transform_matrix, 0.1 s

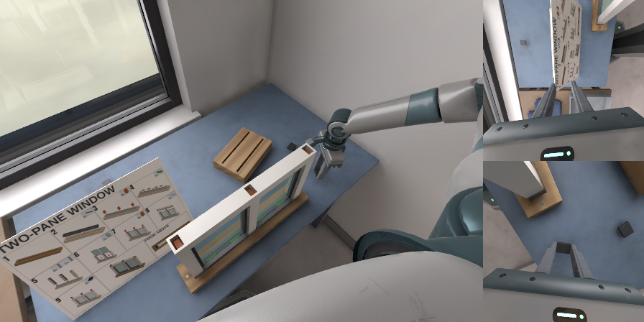R 468 -499 45, 0 0 -100, 95 -30 0, 35. L 461 349 404, 0 0 -100, -92 -39 0, 39. Base. Head -23 54. Camera 123 -29 808, 54 -23 -81, -39 -92 0
right matrix: 0.303 0.953 0.000 0.468 0.953 -0.303 -0.002 -0.499 -0.001 0.001 -1.000 0.045; gripper: 0.035
left matrix: 0.394 -0.919 0.000 0.461 -0.919 -0.394 -0.001 0.349 0.001 0.001 -1.000 0.404; gripper: 0.039
base: 0.000 0.000 0.000
head: -0.400 0.942

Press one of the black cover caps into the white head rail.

right matrix: 0.218 0.976 0.000 0.467 0.976 -0.218 -0.001 -0.494 -0.001 0.000 -1.000 0.117; gripper: 0.001
